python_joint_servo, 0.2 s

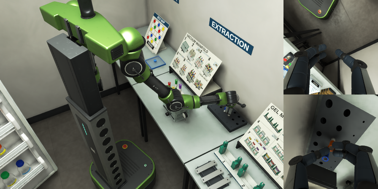R joints 36 28 60 39 -58 121, 621 -526 875, 12 2 -99, -98 -19 -12, 5, tips 0 -11 128, 12 11 130, -12 11 130. L joints 58 -16 128 -28 -95 -125, 202 481 946, 7 -12 -99, -50 86 -14, 22, tips 0 20 146, 12 -19 146, -12 -18 146. Torso joints 713. Base. Camera -482 -950 2148, 45 54 -71, 72 -69 -7
right.servo_j([0.627, 0.484, 1.047, 0.677, -1.012, 2.110])
right.gripper.move(0.005)
right.move_thumb(0.000, -0.011, 0.128)
right.move_index(0.012, 0.011, 0.130)
right.move_middle(-0.012, 0.011, 0.130)
left.servo_j([1.017, -0.273, 2.229, -0.489, -1.656, -2.178])
left.gripper.move(0.022)
left.move_thumb(0.000, 0.020, 0.146)
left.move_index(0.012, -0.019, 0.146)
left.move_middle(-0.012, -0.018, 0.146)
torso.move(0.713)
base.move(0.000, 0.000, 0.000)

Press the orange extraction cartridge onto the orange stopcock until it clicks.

right.servo_j([0.624, 0.448, 1.187, 0.645, -1.099, 2.175])
right.gripper.move(0.000)
right.move_thumb(0.000, -0.009, 0.128)
right.move_index(0.012, 0.010, 0.129)
right.move_middle(-0.012, 0.009, 0.130)
left.servo_j([1.018, -0.273, 2.229, -0.489, -1.656, -2.179])
left.move_middle(-0.012, -0.019, 0.146)
